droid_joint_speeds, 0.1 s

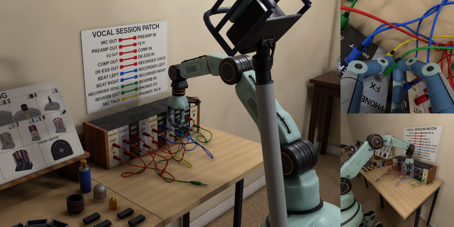R joints 9 29 68 2 69 -112, 582 -84 109, 5 0 -100, -22 97 -1, 5, tips 0 -15 146, 5 5 144, -7 6 144. Torso joints 131. Base. Camera -597 1187 782, 65 -68 -33, -72 -69 0

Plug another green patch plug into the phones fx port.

[0.04, -0.28, 0.53, 0.13, -0.74, -0.10, 0.84, -0.005, -0.010, 0.014, 0.014, 0.005, 0.019, -0.012, 0.014, 0.016, 0.000, 0.000, 0.000, 0.00]
